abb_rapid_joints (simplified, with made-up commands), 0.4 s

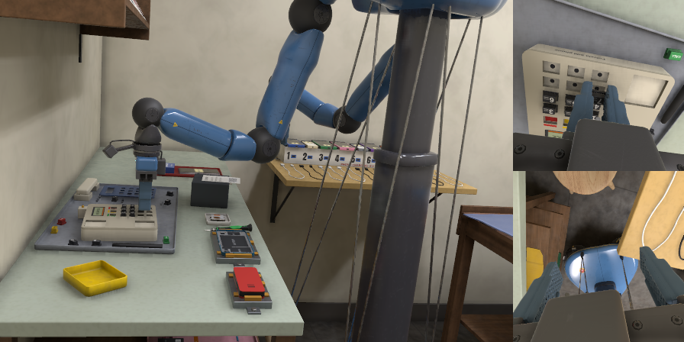R joints -17 28 86 0 -114 17, 567 -66 136, 0 0 -100, 0 -100 0, 94. L joints 82 12 99 0 -110 166, 139 631 70, 0 0 -100, -93 37 0, 16. Torso joints 751. Base. Camera -1040 1138 441, 80 -57 -21, -56 -82 8
T_ROB_R: MoveAbsJ [-17.1,28.3,85.7,0.0,-114.1,17.1], v10, fine, tool0;
T_ROB_R: g_MoveTo 94.0;
T_ROB_L: MoveAbsJ [81.9,11.5,98.8,0.0,-110.4,166.5], v10, fine, tool0;
T_ROB_L: g_MoveTo 16.2;
Set_torso [751.3];
Set_base [0.0,0.0,0.0];

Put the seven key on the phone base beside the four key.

T_ROB_L: MoveAbsJ [81.9,11.2,97.2,0.0,-108.5,167.0], v30, fine, tool0;
T_ROB_L: g_MoveTo 12.4;
Set_base [0.0,0.1,0.0];
